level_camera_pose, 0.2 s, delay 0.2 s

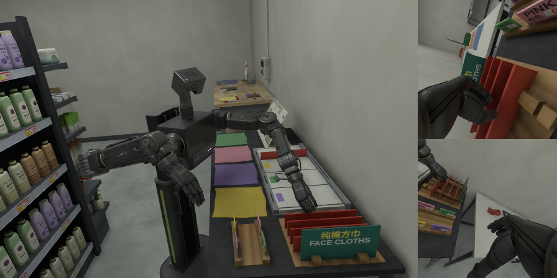R -110 465 706, 0 100 0, 85 0 -52, 81, tips 13 -10 103, 18 89 104, 3 90 105, -11 90 102, -24 88 86. L 334 687 881, 46 88 -10, 20 1 98, 15, tips 13 -25 105, 18 -53 106, 3 -53 105, -11 -53 102, -24 -55 92. Base. Camera 782, -4 37 93, 100 10 0
R473616427500600500585500448081t500500500i500500500m500500500r500500500l500500500 L584672470546588490520501598015t500500500i500500500m500500500r500500500l500500500 B500500500

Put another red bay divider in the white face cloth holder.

L584677470546589491520500598015
